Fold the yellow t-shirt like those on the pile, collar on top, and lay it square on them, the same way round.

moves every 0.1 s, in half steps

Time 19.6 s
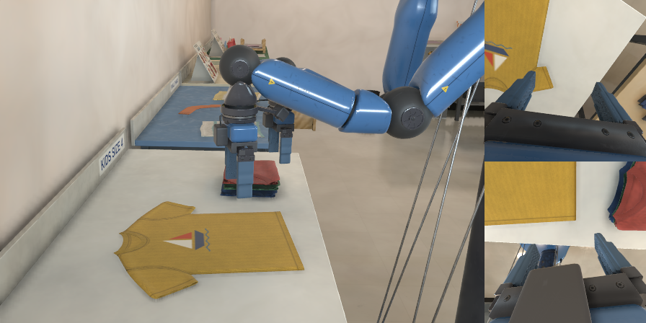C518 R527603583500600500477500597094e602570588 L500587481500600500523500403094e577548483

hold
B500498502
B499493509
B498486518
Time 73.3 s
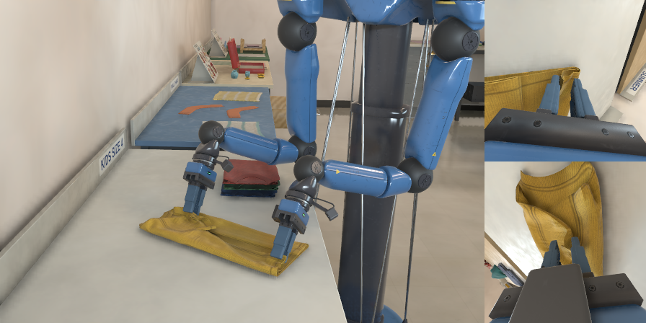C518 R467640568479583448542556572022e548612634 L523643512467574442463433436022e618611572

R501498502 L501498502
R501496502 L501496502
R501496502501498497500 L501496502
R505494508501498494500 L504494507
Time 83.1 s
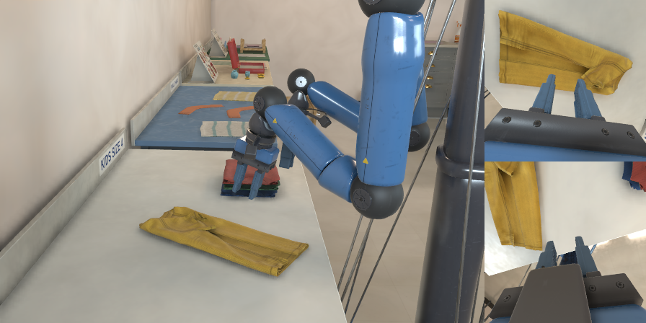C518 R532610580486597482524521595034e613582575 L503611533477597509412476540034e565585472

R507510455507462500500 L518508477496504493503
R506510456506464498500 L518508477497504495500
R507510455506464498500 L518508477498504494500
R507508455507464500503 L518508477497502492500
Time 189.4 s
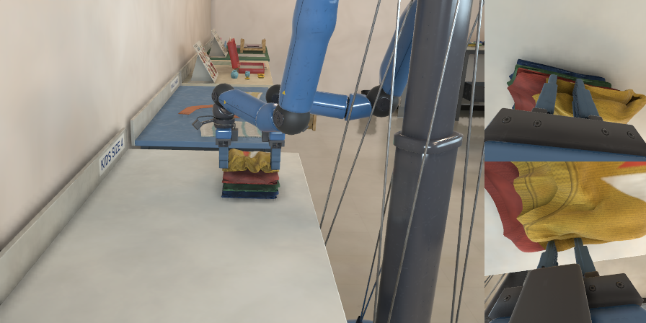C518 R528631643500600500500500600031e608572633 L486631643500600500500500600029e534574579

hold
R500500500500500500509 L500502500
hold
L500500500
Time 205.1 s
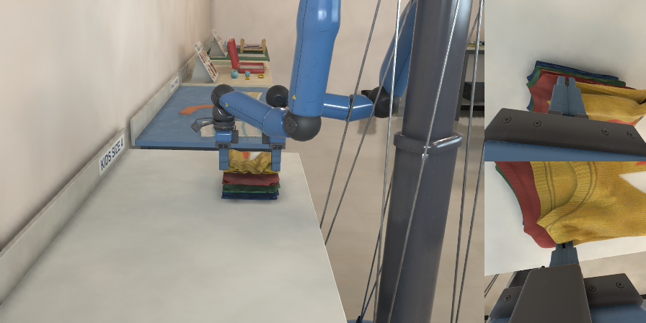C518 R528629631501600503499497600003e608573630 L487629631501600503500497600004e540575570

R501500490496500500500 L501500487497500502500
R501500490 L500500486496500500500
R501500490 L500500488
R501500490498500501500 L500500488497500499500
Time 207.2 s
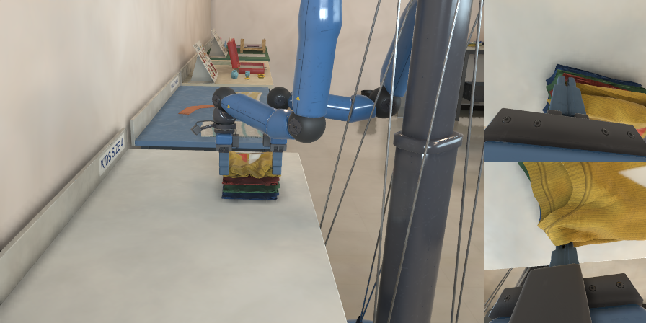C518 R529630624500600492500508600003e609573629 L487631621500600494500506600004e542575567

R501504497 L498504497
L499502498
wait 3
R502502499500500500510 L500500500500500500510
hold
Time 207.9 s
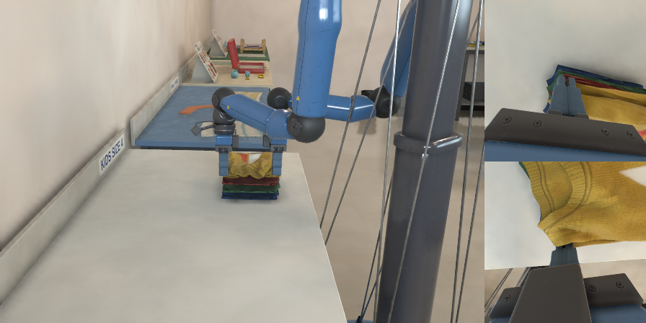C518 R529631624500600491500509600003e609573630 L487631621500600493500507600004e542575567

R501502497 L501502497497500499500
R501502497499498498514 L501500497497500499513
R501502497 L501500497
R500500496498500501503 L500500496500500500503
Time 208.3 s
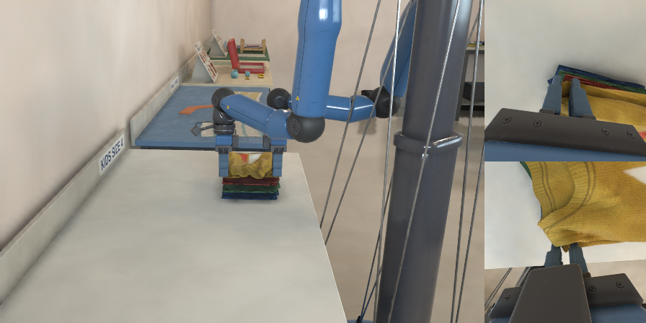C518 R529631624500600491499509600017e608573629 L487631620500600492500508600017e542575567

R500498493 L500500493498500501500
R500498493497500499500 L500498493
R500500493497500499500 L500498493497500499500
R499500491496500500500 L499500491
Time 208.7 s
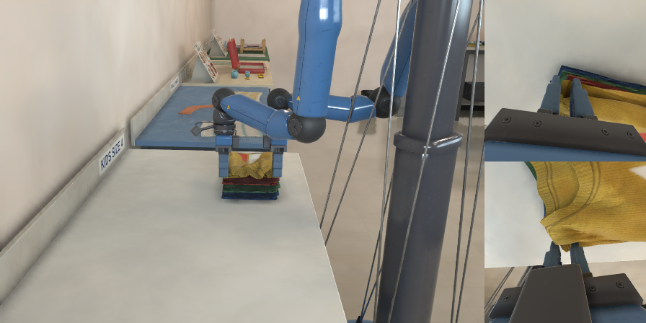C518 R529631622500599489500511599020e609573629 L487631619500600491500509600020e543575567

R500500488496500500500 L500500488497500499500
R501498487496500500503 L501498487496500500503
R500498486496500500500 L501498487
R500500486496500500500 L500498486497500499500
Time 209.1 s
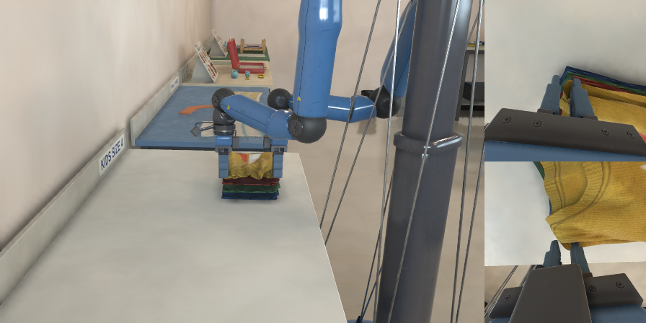C518 R529631619500599486500514599020e609573629 L487631616500599489500511599023e543575566

R500498486496500500500 L499498487497500499500
R500498488496500500500 L500498488
R500496488496500500500 L500496488498500501500
R500494488497500499500 L500494488
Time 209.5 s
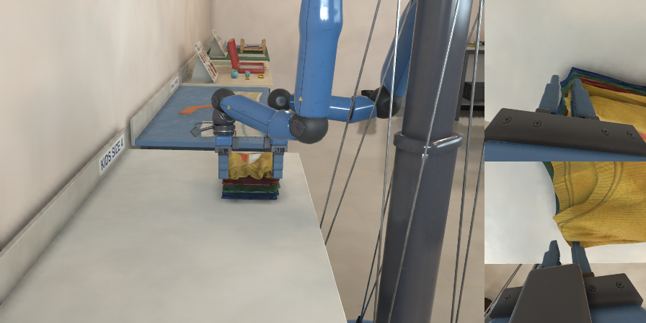C518 R529630617499599483500517599023e609573629 L487630614500599487499513599023e544575565

R500494488497500499500 L501494490497500499500
R501494490496500500500 L501494490
R500496493
hold
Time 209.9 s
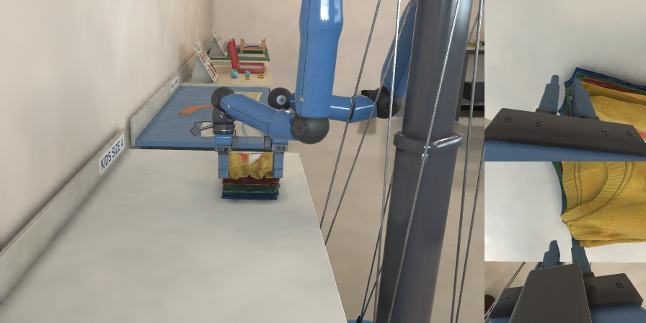C518 R529629615500598481499519598023e609573629 L487629612501599486500514599023e545575565

R500498500
hold
L500498500
R500492500 L500492500
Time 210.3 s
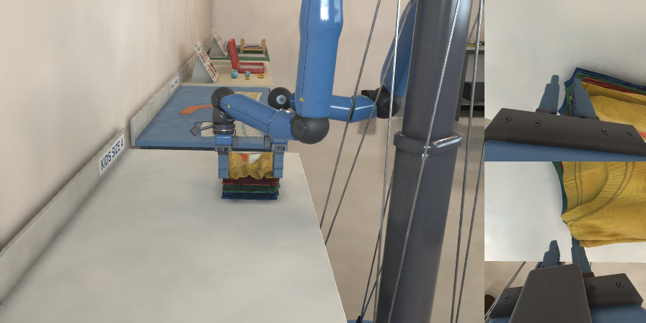C518 R529629615500598481499519598023e609573629 L487629612501599486500514599023e545575565

R498484501502500499503 L501484502500500500503
R497480502503500501500 L501480502
R498478504501500502506 L502478503502502499506
R498478504501500502500 L503478505503502498500
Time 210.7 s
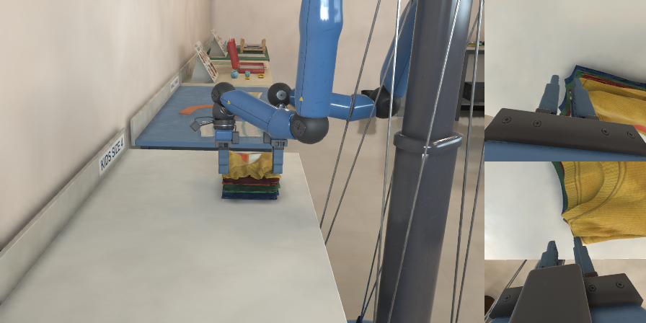C518 R528625615499598482500518598029e609573629 L488625612501599486500514599028e544575565

R496478505504500502505 L504480507503500498506
R494482509506500501500 L505482511504500495500
R490484514504500502504 L508484516505500492504
R486486516505500504500 L508486521505498492500
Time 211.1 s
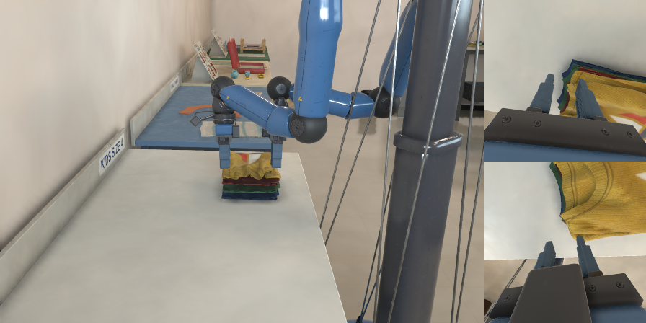C518 R527621617498599484499516599038e608573629 L489622614503599489501511599038e543575566

R486490518505500504500 L510488524504498495500
R487492517504500502500 L510492524504500495500
R488494515503500501500 L510494520
R494498509 L505496511501500497500
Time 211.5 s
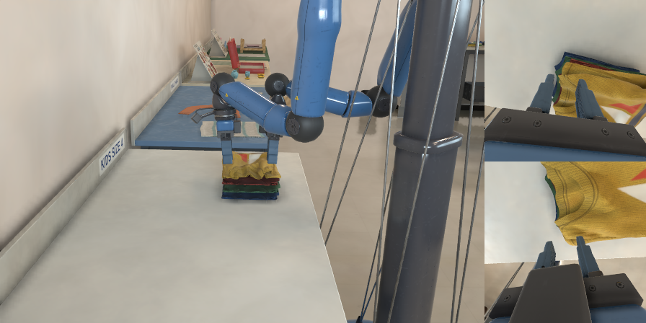C518 R524619621496599487499513599038e606572629 L491619620508599492500508600038e541575568

R499500503501500502503 L502498503502500499503
L500500500
R499498498500500500500
hold
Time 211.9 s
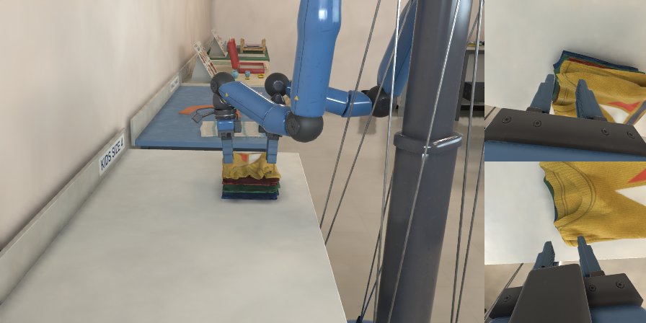C518 R524619621495599488499512599041e606572629 L491619620508599493500507600039e541575568

R500500500
hold
hold
hold
R500494500 L497494499501500502500
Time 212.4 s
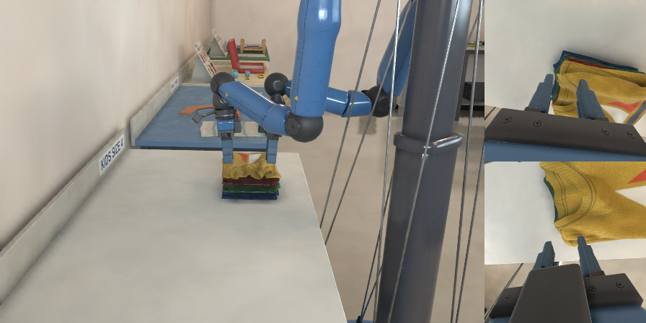C518 R523619621495599488499512599041e606572629 L491619620508599493500507600041e541575568

R501490502499500503504 L494490499502500503504
R502486503500502504500 L493486497505498504500
R504482507500502504508 L492484498506498506508
R507478512500502507500 L488480496507498507500
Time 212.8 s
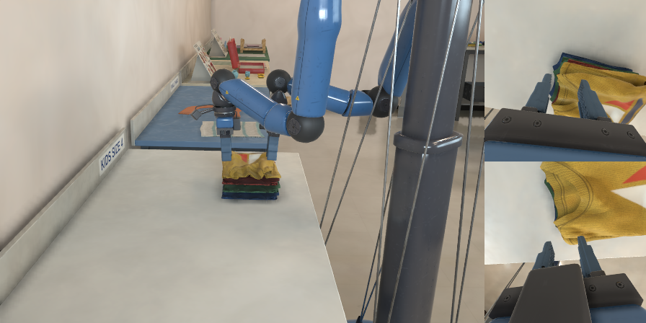C518 R524616622493599488499512599048e607572629 L489616620505600496499504600049e542575567

R510476515500502507506 L484476493507496507505
R514476519500502507500 L481474493508496509500
R517472523500502507506 L477474491508496509506
R520472528501506509500 L474472488507496512500
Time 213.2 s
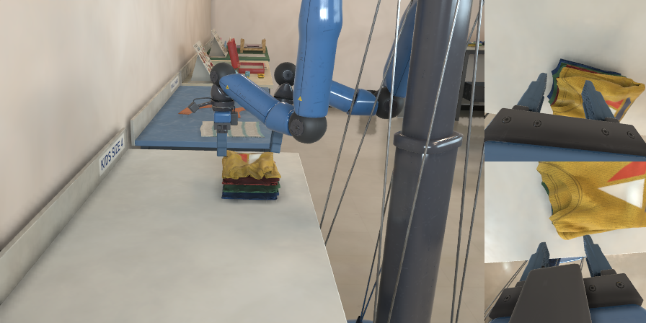C518 R527611626487598488500513599060e612574630 L485611618498600502496498600060e543575566

R523470533505508511507 L471470488509496514508
R530470540506510513500 L469468484507494515500
R536468546507512515507 L466468479505492516507
R543468553508512516500 L462468477505492516500
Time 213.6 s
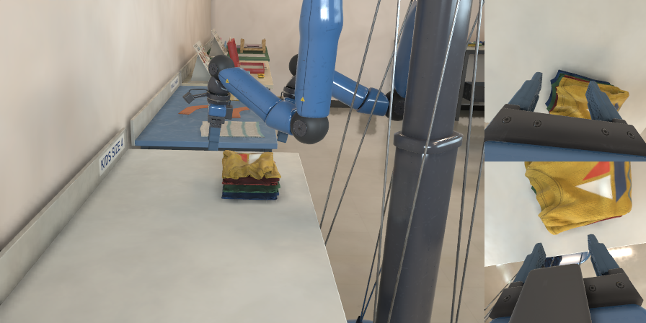C518 R533604635476597492507509599074e622575631 L478604614487599507492492599075e544575565

R550470561509512514507 L459470476507492515507
R553470566509512514500 L458470474506492513500
R556470566507512515506 L459472472504492514505
R558474565506512513500 L459472472504492514500
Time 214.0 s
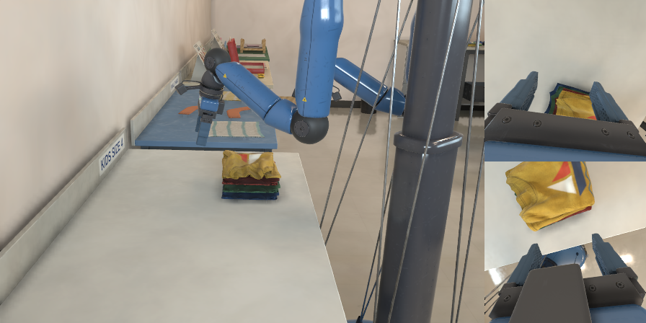C518 R545597649465594500515505599087e635575628 L469597609476597511488486598087e544575565

R557476564507510512504 L460474471505494511505
R552478560506510510500 L462476474505494511500
R547480556505508508503 L466480476504494510500
R539484547504506507500 L472484482503496508500
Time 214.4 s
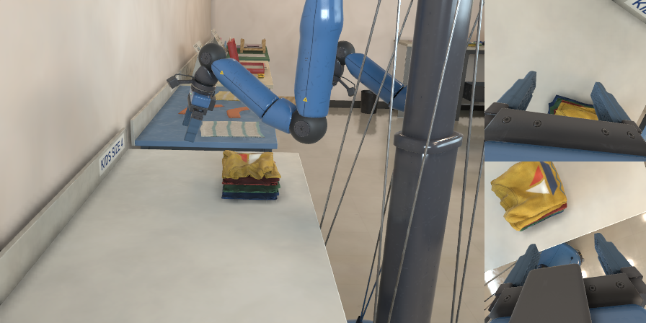C518 R556592662457590507522503598094e643574622 L461592603468594513484482597092e543575565

R531488535503506505500 L477488486502498506500
R517494520 L487492491500498504500
R506498506
hold
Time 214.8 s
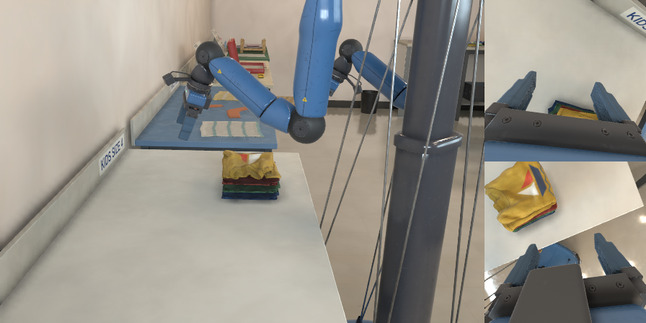C518 R560590667455589509524502597094e644574620 L458591601465593513483480597092e542575565

hold
R490504492501498497500 L509504514500502496500
R481508481 L517510527500504493500
R474512474500496496500 L523512537499504491500
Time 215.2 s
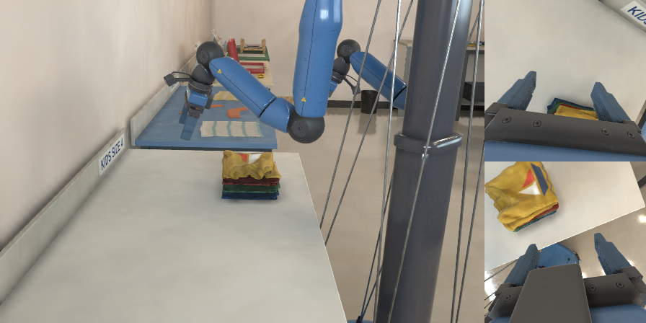C518 R558591665456590509523502597094e644574621 L460592604468594513484481597092e542575566

R471516469500494493500 L528516544498504489500
R467518466499492491500 L532518551499506487500
R463520464499492491500 L537520555499508484500
R459522462499492491500 L539522558498508482500
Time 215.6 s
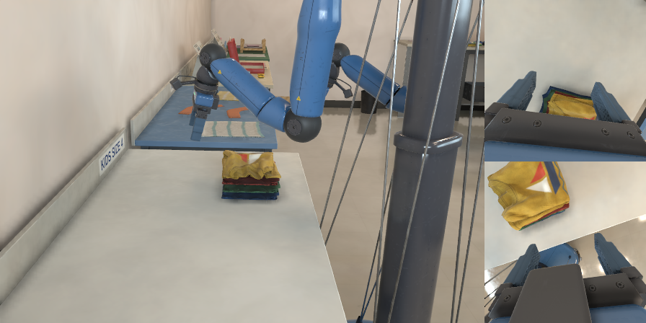C518 R551595658462592507518500598094e640575625 L467596615477597513487484598092e539575568

R457522461498490489500 L540524560498508482500
R457524461500490488500 L542524559500508481500
R458528463500490488500 L542526556499508479500
R458528467497490488500 L542526552499510479500
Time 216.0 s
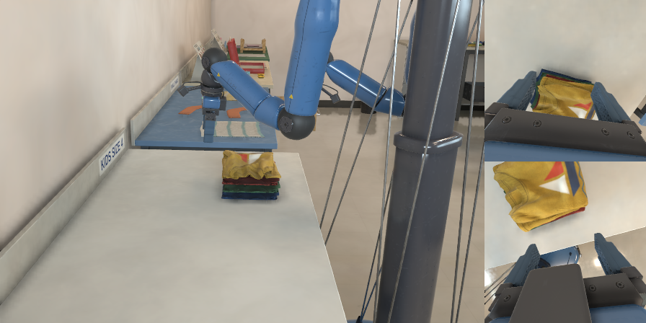C518 R542601649470595504511499599094e632575629 L476601628492599512491487599092e536575572

R458528470497490488500 L541528547499510479500
R461528475500490488500 L542528540498508478500
R464528480500490488500 L540528534498508478500
R466528484498490489500 L536528527498508482500
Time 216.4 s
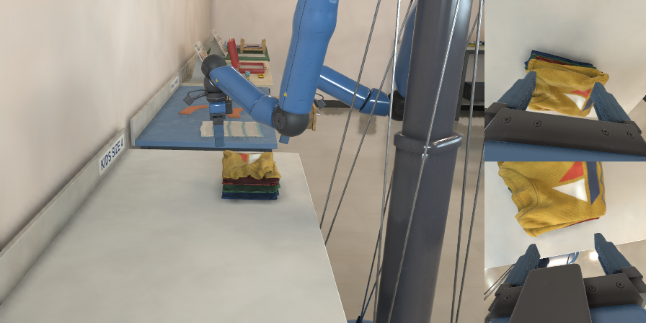C518 R533608644479598501503499600094e621575631 L485608637509599511495490599092e533574576

R469528489499492491500 L533526522497508488500
R470528493500496493500 L528526515496504493500
R473526495 L526526512494502499500
R476524499499500498500 L523524509494502502500
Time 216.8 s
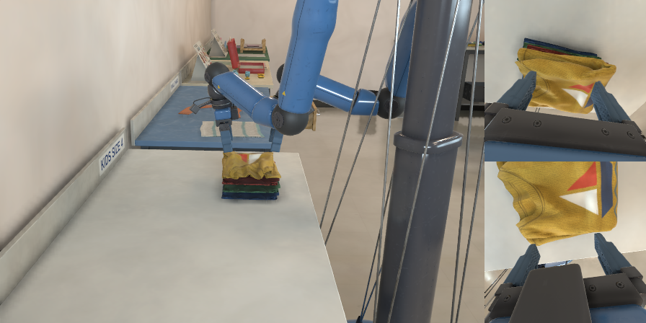C518 R526614642484599500500499600094e613574632 L491614641515599507499493600092e533574578

R478522499 L519522507494500502500
R482518502500500500500 L515520505494500502500
R485518502502500499500 L514518503494502502500
R488514503501500497500 L510514501496500500500
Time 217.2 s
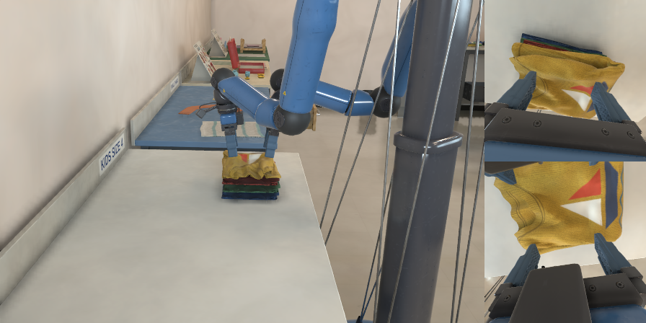C518 R522619642485599501500499600094e609573632 L495618642514599502500498600092e534574578

R492510503 L507512500497500499500
R497506502
hold
hold
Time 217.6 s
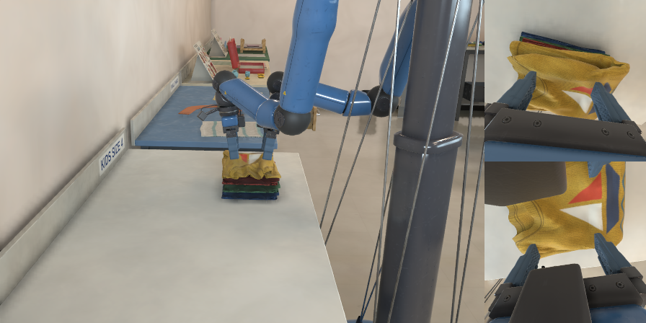C518 R521620642486599500500500600094e608572632 L495620642514599500500500600092e534574579

hold
R500502500 L500502500
R500506500 L500506500498500501500
R502508499 L500508500
R502508499 L498508501501500502500
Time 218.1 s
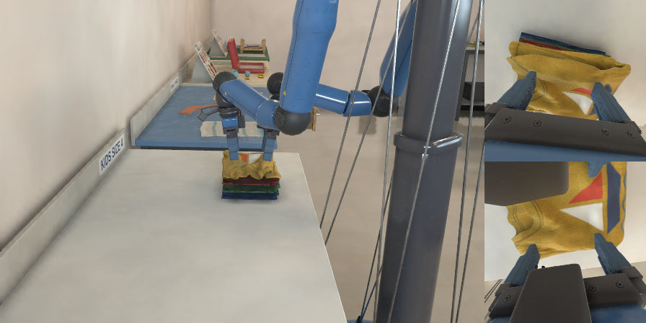C518 R521621642486599500500500600094e608573632 L495621642514599500500500600092e534574579

R502508499499500498500 L498508501501500502500
R503510501 L500510500
R503510501 L500510500499500503500
R502510499 L499510498
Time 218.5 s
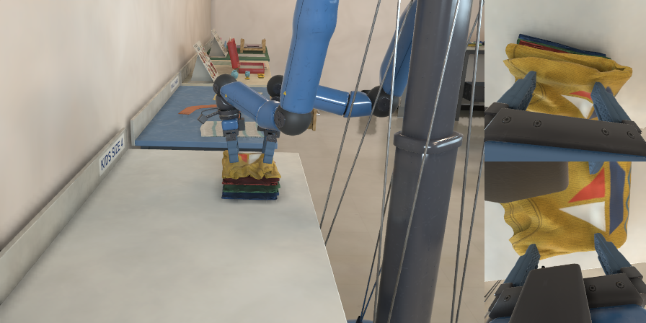C518 R521623642487599500500500600094e608573632 L495623642513599500500500600092e535574578

R502510499501500497500 L499510498
R503510501 L498510501
R500510500 L498510501501500502500
R500510500 L498510501499500503500
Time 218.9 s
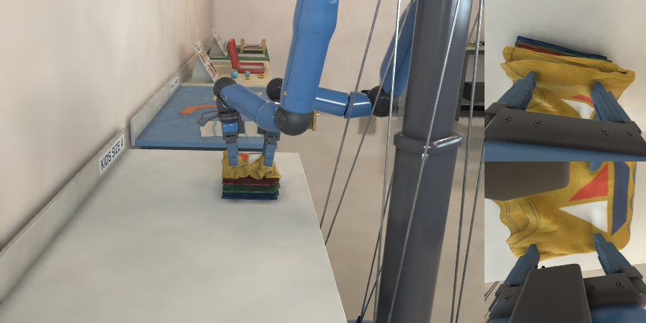C518 R522626642488599500500500600094e608573632 L495626642512599500500500600092e535574578

R502510499499500498500 L500510500
R503510501 L500508500
R503508501 L500508500501500502500
R502506499 L500506500
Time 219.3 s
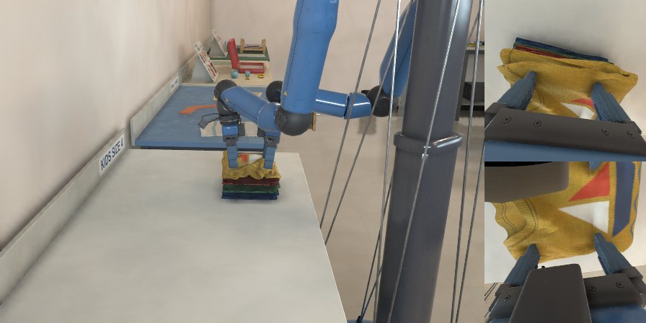C518 R522628642489599500500500600094e608572633 L495628642511599500500500600092e535574578

L500504500
hold
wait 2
R500502500
L500502500
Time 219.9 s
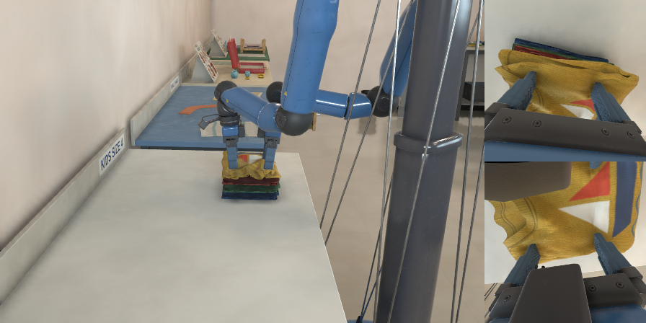C518 R522628642489599500500500600094e608573632 L495628642510599500500500600092e535574578

hold
hold
R500502500 L500502500
hold
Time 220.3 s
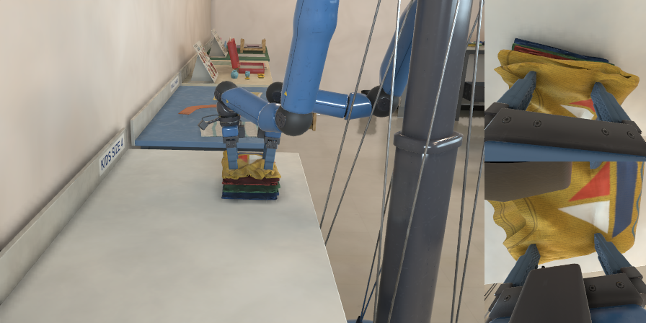C518 R522629642489599500500500600094e608573632 L495629642510599500500500600092e535574578

R501502502 L499502498
R503502501500498500500 L497502499500502500500
R504502500500496500500 L497502499500504500500
R506502498500496500500 L497502499500504500500
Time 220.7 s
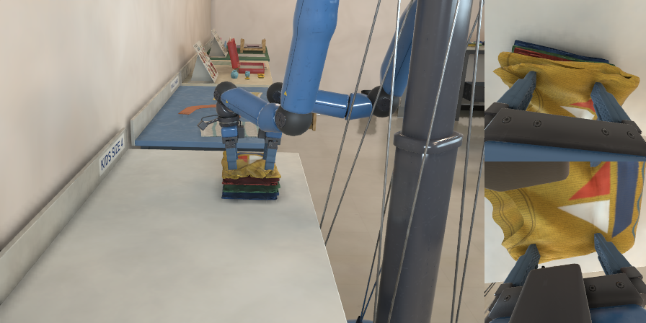C518 R522629642489599500498500600094e608573632 L494629642510599500501500600092e535574578

R507502500500496500500 L497502499500506500500
R506502501500496500500 L496502500
R504500500 L496502500500504500500
R504502500500498500500 L497502499500504500500
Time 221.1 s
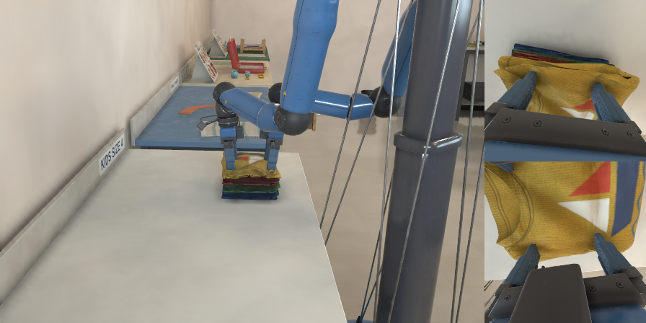C518 R524629642489599499495500600094e610573632 L493629642511599499505500600092e535574578

hold
hold
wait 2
R500496500 L500496500
R500490500499498498500 L498492501
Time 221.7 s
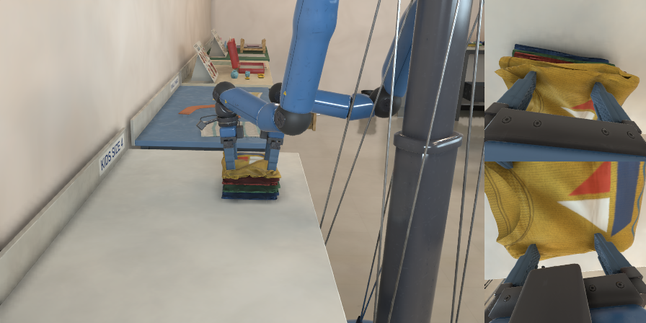C518 R524629642489599499495500600094e610573632 L493629642511599499506500600092e535574578

R502486499 L498486501
R503482501 L497482499
R503480501502500499500 L497480499
R503478501502502499500 L497478499501498502500
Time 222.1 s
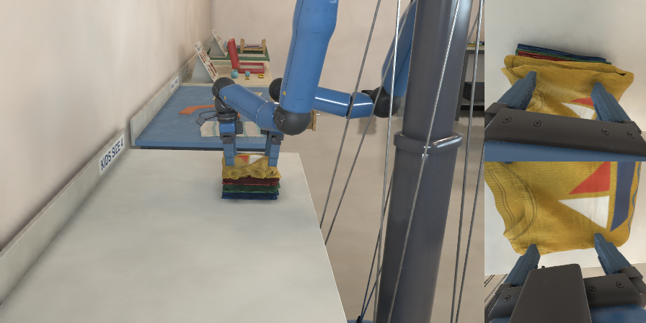C518 R525625642490599500494500600094e610573632 L493625642510599499505500600092e534574579

R503476501 L497476499501496502500
R503474501500504500500 L497474499500494500500
R504474500500506500500 L496474500
R504474500 L493476500500496500500
